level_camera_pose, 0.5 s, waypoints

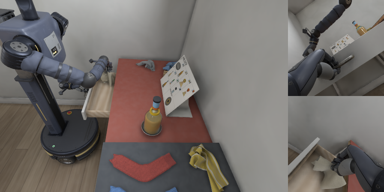R -277 788 1124, -1 100 9, -5 -9 99, 0, tips 17 37 125, 21 51 126, 5 49 127, -12 47 121, -28 49 110. L -412 892 956, 84 52 -12, -52 85 7, 0, tips 16 -41 124, 21 -50 125, 4 -40 122, -11 -44 120, -27 -48 109. Base. Camera 1572, 6 69 72, 100 -8 0
R431697531499600509495491599000t500500500i500500500m500500500r500500500l500500500 L397723489584552488448585507000t500500500i500500500m500500500r500500500l500500500 B500500500

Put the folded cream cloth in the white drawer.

R431701526499599516495484599000t500518493i499490497m500493496r500501500 L397722489584553489447585507000t504469485i499514493m500501499r500501500l502503498 B499500500
